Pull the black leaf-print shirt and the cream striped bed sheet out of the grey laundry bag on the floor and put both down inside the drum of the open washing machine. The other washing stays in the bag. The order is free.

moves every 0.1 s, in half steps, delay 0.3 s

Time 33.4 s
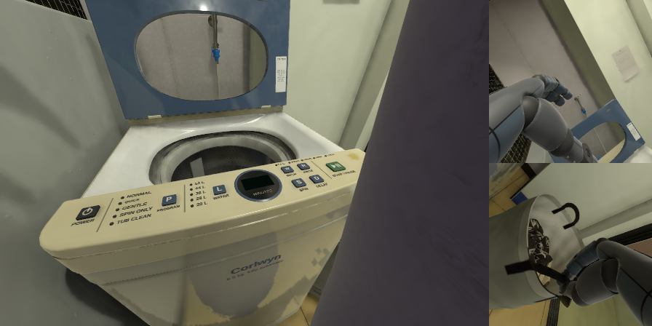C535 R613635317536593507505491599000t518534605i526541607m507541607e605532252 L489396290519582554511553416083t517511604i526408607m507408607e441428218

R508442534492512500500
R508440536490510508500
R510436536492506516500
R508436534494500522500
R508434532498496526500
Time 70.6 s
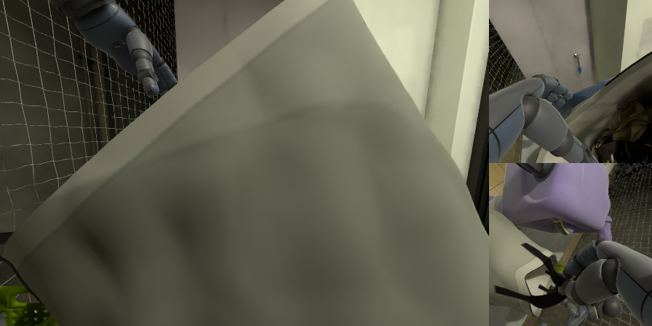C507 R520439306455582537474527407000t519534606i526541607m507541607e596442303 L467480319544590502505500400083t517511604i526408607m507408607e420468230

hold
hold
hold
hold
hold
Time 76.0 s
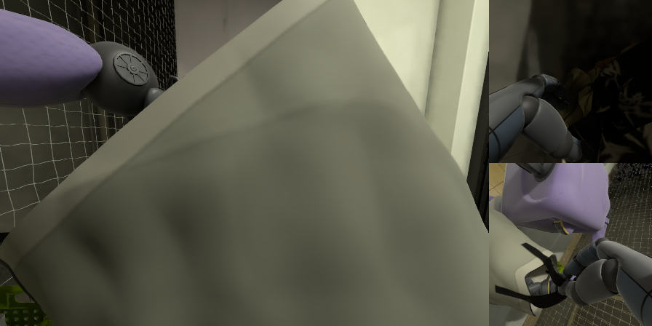C507 R520439307455582536474527407000t519534606i526541607m507541607e596442303 L494521318533594498457513411066t517501606i526419607m507419607e427485236

L512536496
L508526496
L506516496
L502506496
hold
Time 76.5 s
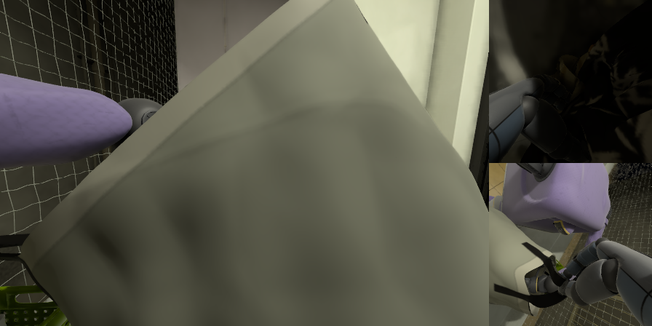C507 R520439307455582536474527407000t519534606i526541607m507541607e596443303 L498532320534594499457515411066t517501606i526419607m507419607e431493237

hold
Lt500496500i500505500m500505500
hold
Li500505500m500505500
Lt500496500i500505500m500505500
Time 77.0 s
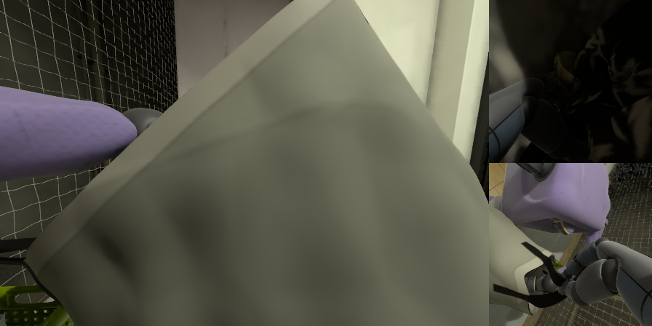C507 R520439307455582536474527407000t519534606i526541607m507541607e596443304 L499534320534594499457515411066t517501606i526419607m507419607e432494237

Lt500496500i500505500m500505500
Li500505500m500505500
Lt500496500i500505500m500505500
Lt500496500i500505500m500505500
Lt500496500i500505500m500505500
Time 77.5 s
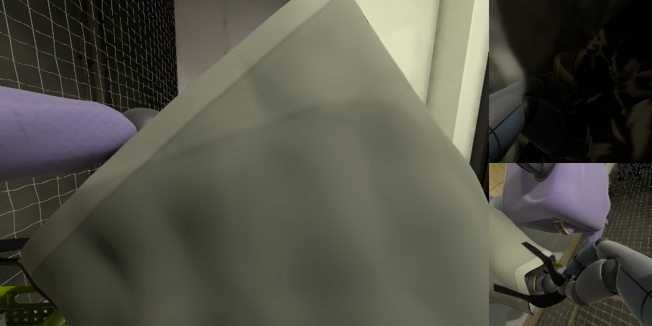C507 R520439306455582536474527407000t519534606i526541607m507541607e596443303 L499534320534594499457514411053t517496606i526427607m507427607e432494237

Lt500496500i500505500m500505500
Lt500496500i500505500m500505500
Lt500495500i500505500m500505500
Li500505500m500505500
Lt500495500i500505500m500505500
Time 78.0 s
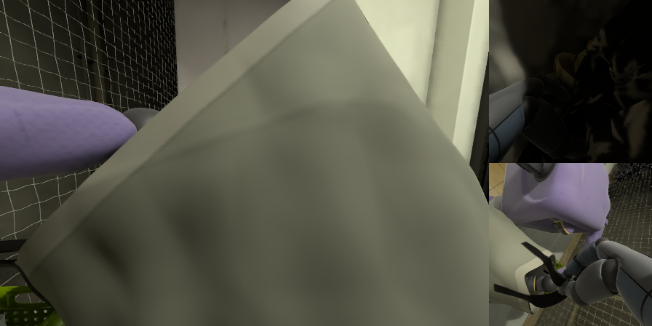C507 R520439306455582536474527407000t519534606i526541607m507541607e596443303 L499534320534594499457515411044t517492606i526433607m507433607e432494237

Lt500495500i500506500m500506500
Lt500495500i500506500m500506500
Lt500495500i500506500m500506500
Lt500494500i500506500m500506500
Lt500494500i500506500m500506500
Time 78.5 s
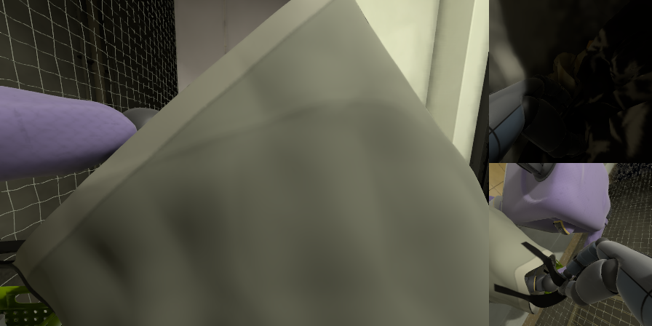C507 R520439306455582536474527407000t519534606i526541607m507541607e596443303 L499534320534594499457515411032t516488606i526440607m507440607e432494237

Lt500494500i500506500m500506500
Lt501494500i500506500m500506500
Lt501493499i500507499m500507499
Lt501493499i500507499m500507499
Lt500493499i500507499m500507499
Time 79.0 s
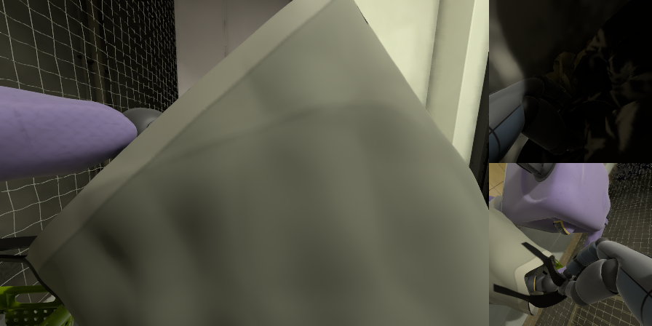C507 R520439307455582536474527407000t519534606i526541607m507541607e596443303 L499534320534594499457515411019t516482606i526448607m507448607e432494237

Lt500494500i500506500m500506500
Lt500494500i500506500m500506500
Lt501494499i500504498m500503499
Lt502482495i500512494m500508496
Lt503469489i500520488m500513493
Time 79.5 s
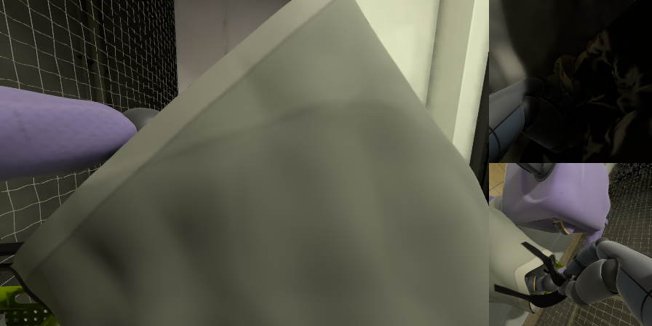C507 R520439306455582536474527407000t519534606i526541607m507541607e596443303 L499534320534594499457515411008t516478606i526454608m507454608e432494237

Lt505462482i500525483m500516491
Lt506464483
hold
hold
Lt506464483i500524484m500515492
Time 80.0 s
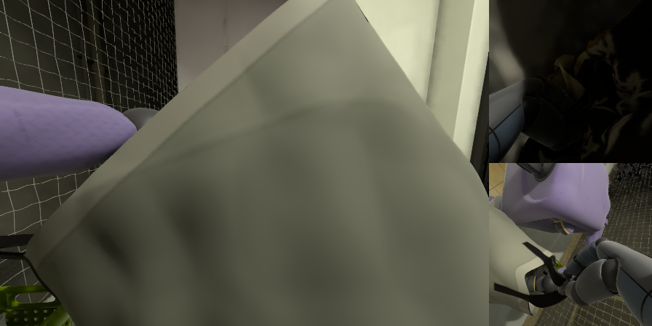C507 R520439306455582536474527407000t519534606i526541607m507541607e596443304 L499534320534594499457514411002t515475606i526457607m507457607e432494237

hold
hold
Li500525483m500516491
hold
Lt506463482
hold
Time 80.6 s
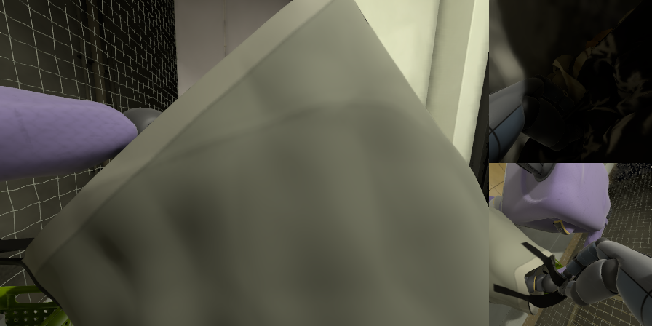C507 R520439307455582536474527407000t519534606i526541607m507541607e596443303 L499534320534594499457514411002t515475606i526457607m507457607e432494237

hold
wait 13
L498490492
L492480490
L486466486498500502500
L480452482
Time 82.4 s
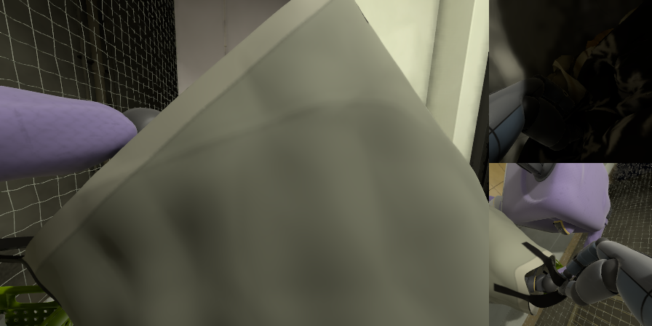C507 R520439307455582536474527407000t519534606i526541607m507541607e596443303 L499534320534594499457514411002t515475606i526457607m507457607e432494237

L474440480498500502500
L470432478496498502500e478454492
L470430476496498502500
L472430476496500502500
L472428478496498502500
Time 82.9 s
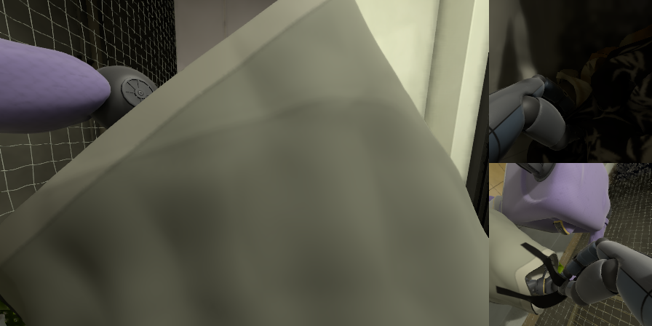C507 R520439306455582536474527407000t519534606i526541607m507541607e596442303 L494523317532595497458512410002t515474606i526457607m507457608e428489236

L474426480
L478418482498496502500
L482414484498494502500
L486408486500490502500e502444492
L488406488502488500500e506444494
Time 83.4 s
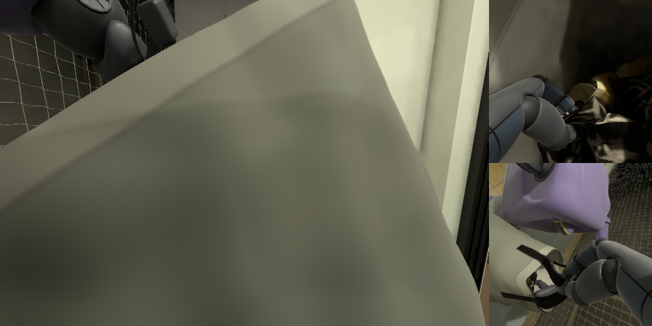C507 R520439306455582537474527407000t519534606i526541607m507541607e596442303 L487505313531595495459508409002t515474606i526457607m507457608e422478233

L490404490502490500500e512446494
L490404490500490500500e516446492
L492402490500488500500
L490404490502488500500
L492414490502490500500
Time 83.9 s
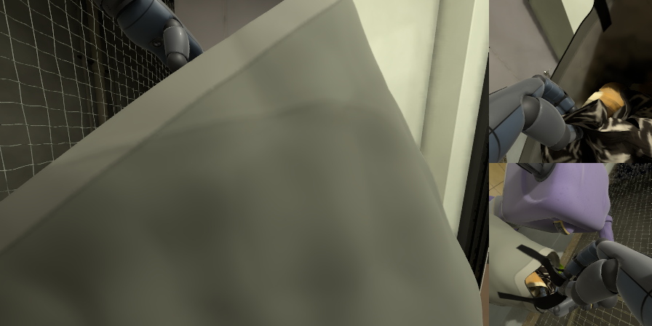C507 R520439307455582537474527407000t519534606i526541607m507541607e596442303 L483478311530595498469508405002t515474606i526457608m507457608e423461229

L492426490500492500500
L494446492500494500500
L496464492
L496480494500498500500
L498490494
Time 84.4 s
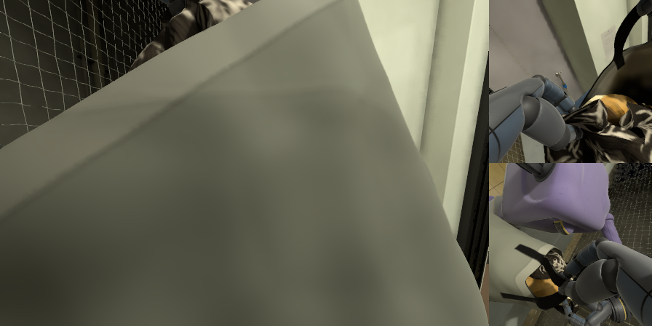C507 R520439306455582537474528407000t519534606i526541607m507541607e596442304 L481459310530595501477508403002t515474606i526457608m507457608e428450228

hold
hold
hold
hold
hold
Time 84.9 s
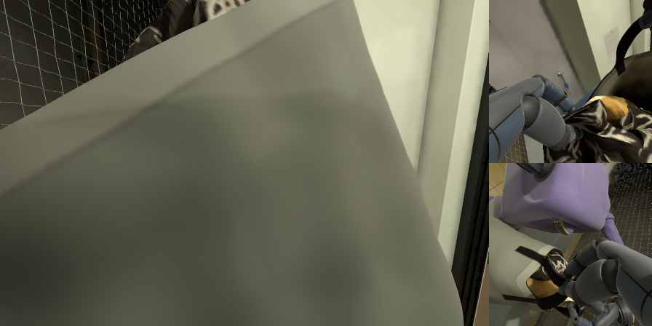C507 R520439307455582537475528407000t519534606i526541607m507541607e596442304 L481457310530596501478508403002t515474606i526457608m507457608e429449228

hold
hold
hold
hold
hold
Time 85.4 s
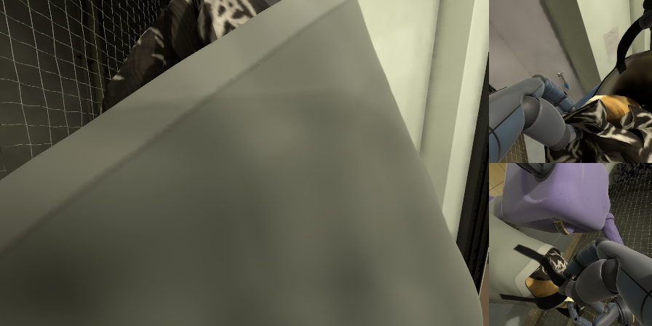C507 R520439306455582537474527407000t519534606i526541607m507541607e596442303 L481457310530596501478508403002t515474606i526457608m507457608e429449227

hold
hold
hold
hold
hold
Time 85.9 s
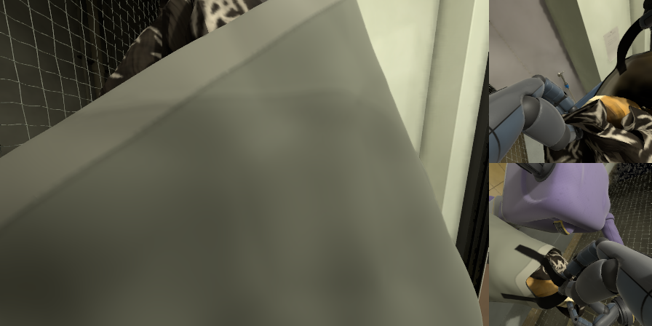C507 R520439307455582537475528407000t519534606i526541607m507541607e596442304 L481457310530595501478508403002t515474606i526457608m507457608e429449228

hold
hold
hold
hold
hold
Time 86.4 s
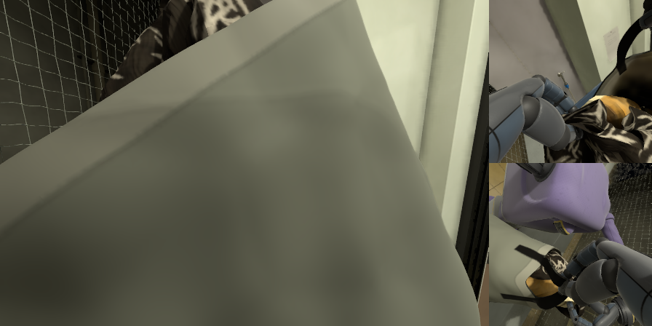C507 R520439307455582537475527407000t519534606i526541607m507541607e596442304 L481457310530596501478508403002t515474606i526457608m507457608e429449228

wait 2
E509488
E529462
E553428
E573400
E580389
E573398
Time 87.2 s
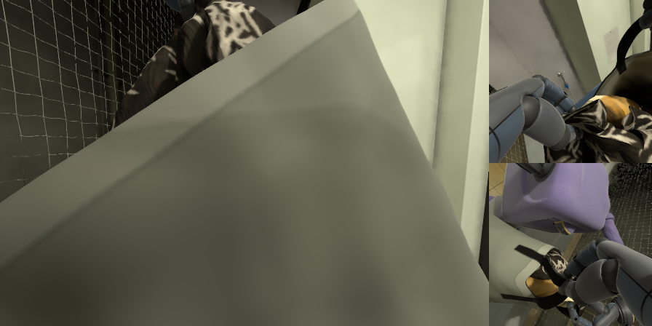C504 R524440303457582539469527409000t519534606i526541607m507541607e599443296 L484457309530596500473508404002t515474606i526457608m507457608e428450229

E552427
hold
hold
hold
hold
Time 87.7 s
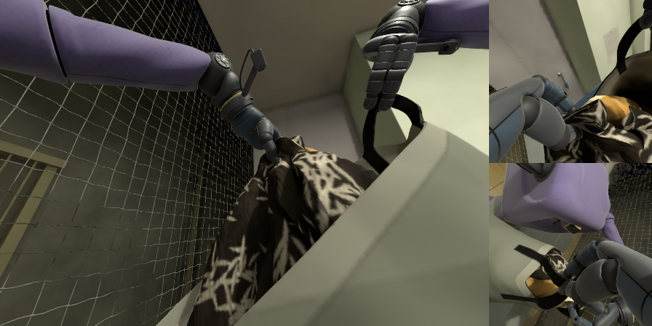C475 R551455296473582551441528424000t519534606i526541607m507541607e619458264 L516472315528596490442508419002t515474606i526457608m507457608e436465259

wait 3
E493507
E477522
E464535
E466533
hold
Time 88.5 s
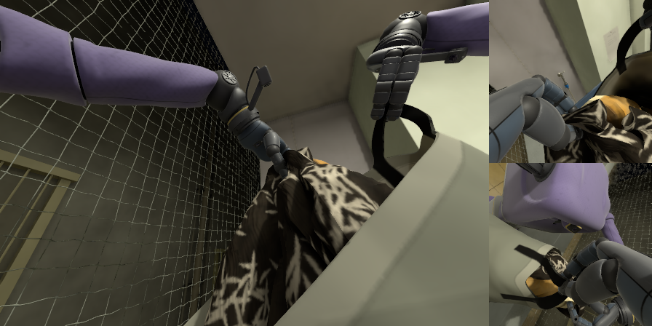C472 R553456295475582552437527427000t519534606i526541607m507541607e620459260 L519473315527596489439508422002t515474606i526457608m507457608e437466262

hold
hold
hold
hold
hold
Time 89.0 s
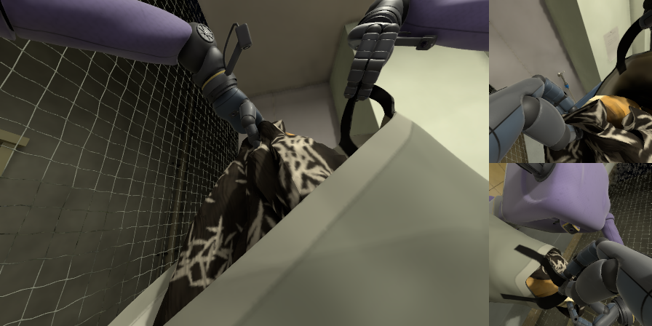C481 R543451300468582548448527419000t519534606i526541607m507541607e614454275 L506469315529596493450508414002t515474606i526457608m507457608e432461251

hold
R498486492e500492496 L496490494
R498474492e500468486 L496478494e508506512
R498456492e502446480 L498462494e514506520
R498442492e500434480 L498450494e518494520
R498434492e496432482 L498440494e522480514
R500438492e494438486 L496442494e522476510
R500446492e496448492 L498452494e516476508
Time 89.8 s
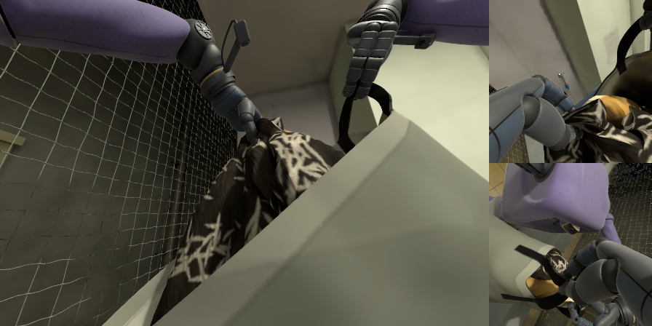C480 R544453301468582548449527419000t519534606i526541607m507541607e616454274 L507470316529595493451508414002t515474606i526457608m507457608e434467254

R498448494e496448494 L498452494e516474508
R498448494e496446492 L498452494e514472508
R498448492e498448492 L496452494e514474506
R498454492e500452494 L496460494e514478508
R498466492e502462496 L498472494e512490508
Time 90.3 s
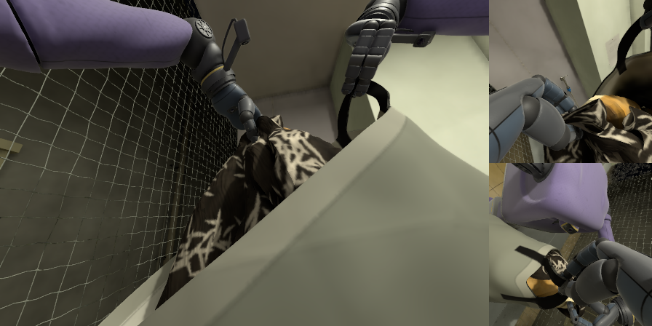C480 R543445299468582548448527419000t519534606i526541607m507541607e615443267 L506463314529596493450508414002t515474606i526457608m507457608e438466255

Re504482498 L498486494e512502506
L498494494
hold
hold
hold
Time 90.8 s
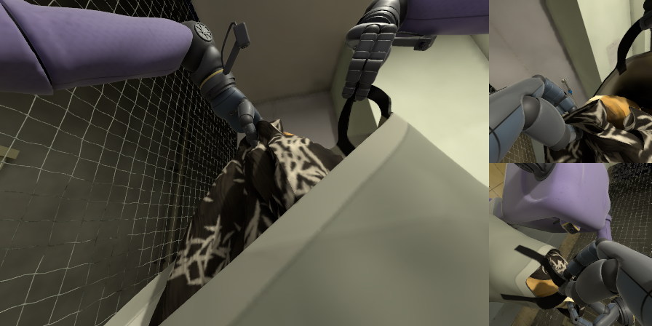C479 R546452302468582548448528419000t519534606i526541607m507541607e619449269 L510470317529595493450508414002t515474606i526457608m507457608e443477261

hold
R500492492
R502500498494500496500 L496490500502500498500
R504510506486502492500 L496484504502498498500
R508518506482504492500 L498476500504498496500e502478496
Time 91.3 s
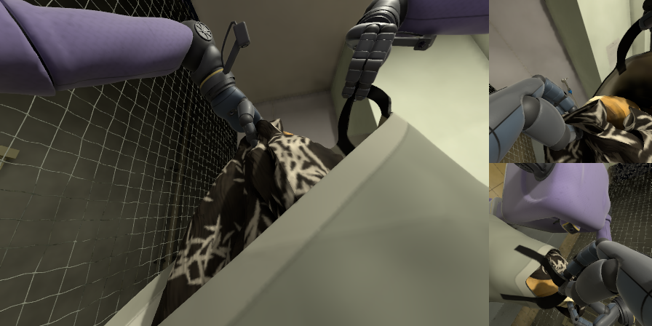C479 R546452302468582548448527419000t519534606i526541607m507541607e619449269 L509469317529596492450508414002t515474606i526457608m507457608e443477260

R512522502482508492500 L500470494506498496500e494472492
R518528500480512494500 L500462490506498496500e494468488
R520532498480514494500 L502456486508498494500e496466490
R526534500480518496500 L502450484508496494500e494464486
R530536502480520496500 L502446484510496492500e494462486
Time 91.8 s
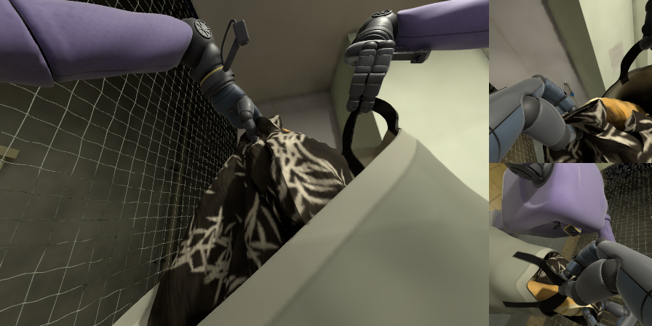C479 R549458304475589538446519418000t519534606i526541607m507541607e619451271 L510465319531595496451512414002t515474606i526457608m507457608e442472259

R534538504478522498500 L502442486510496492500e496460482
R538538504478524498500 L502440486510496492500e498458480
R542536504478526500500 L502436484512496492500m500516491e496456476
R544536502478528502500 L502434480514496490500e494454474
R546534500480530504500 L502430478514496490500e496454472
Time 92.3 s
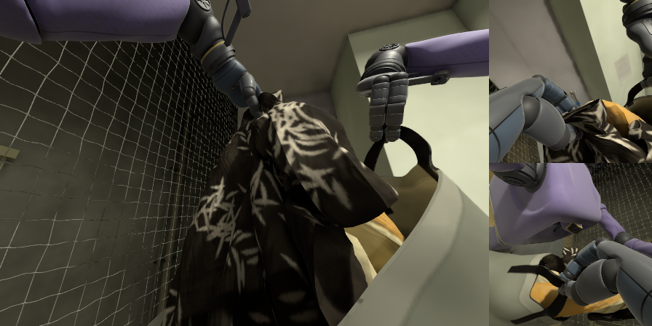C479 R557471306482596523431505427000t519534606i526541607m507541607e626460271 L511452317536593505455522413002t515474606i526457608m507457608e440462254

R548532500482530504500 L502428478514496490500e500452470
R550532500484532504500 L502426478516496488500e500452466
R552532500484532504500 L500426478516496488500e504460470
R554528498486534506500 L500424476518496488500e508470478
R556526498490534506500 L500422476518496488500
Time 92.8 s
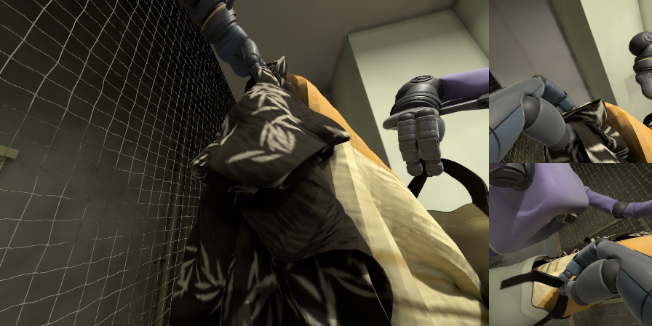C479 R570483308483598509414490449000t519534606i526541607m507541607e636475266 L513435314544588518461537416002t515474606i526457608m507457608e438450246

R558524496492536506500 L500422474518496488500
R558522494492536504500 L502422472518496488500
R560518492492536504500 L500416468520496486500
R560516490494536504500 L498418468520496486500
R560512490496536504500 L496420468520496486500
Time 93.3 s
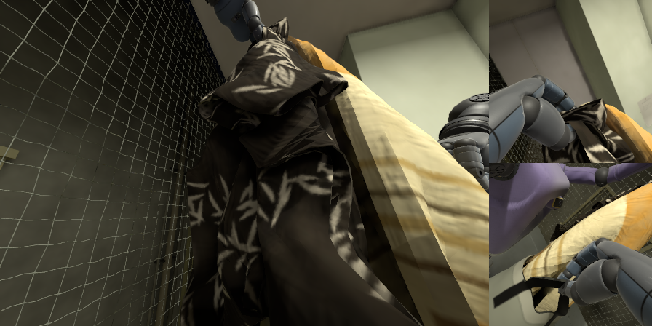C479 R584492309480598505404481477000t519534606i526541607m507541607e642492260 L514418310551580532468552421002t515474606i526457608m507457608e439444242

R558510490496536504500 L498422468520496486500
R560506488496538504500 L498424468522496486500e512478478
R560504486498538502500 L500426468522498488500e512480476
R562500484498538502500 L498426466522498486500
R562498482498536502500e498528474 L498426466522498486500e514480476
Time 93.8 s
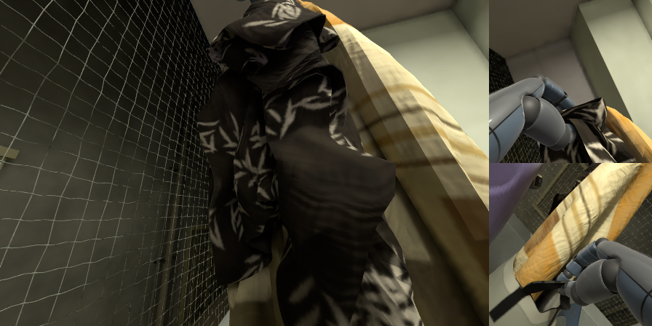C479 R600499308477597508404476511000t519534605i526541607m507541607e643512254 L515397304558566547478568431002t515474606i526457608m507457608e441438236

R560496482500536502500e504516466 L496430466522496486500e514480472
R558494482500538502500e506510462 L496430464522496486500e514482476
R558490480500538502500e506506460 L496432464522498488500e518486480
R558486478500538500500e508500456 L496434466522498488500e518486476
R558486478500536500500e508498458 L494438468522498488500e516484474
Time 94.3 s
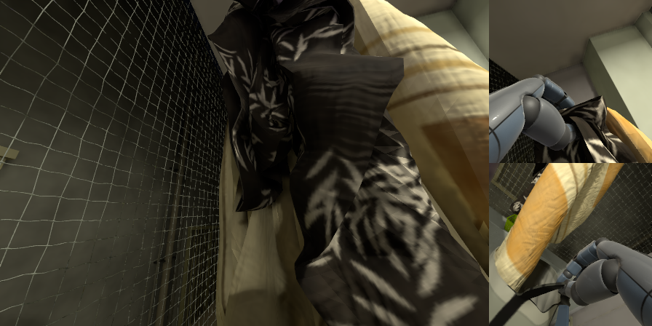C479 R618502305478596516416473547000t519534605i526541607m507541607e643524244 L516377297564547561489584446002t515474606i526456608m507456608e444431228

R556484476500536502500e504502466 L494440468522498488500e518486472
R554482476502536502500e504500464 L494442466522498488500e518486474
R552480474504534500500e504498466 L496446466522500488500e518488478
R550476474504534500500e502500476 L494448468522500490500e520492484
R548476474504532500500e500502484 L494450470522498490500e522496490
